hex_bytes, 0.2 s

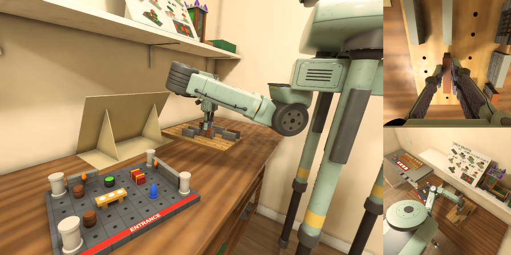R 101 271 944, -1 100 1, 59 0 81, 16. Base. Camera 355, 2 28 96, 100 -6 0

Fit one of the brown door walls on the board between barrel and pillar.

7F477465F8127F181CFFF800800800
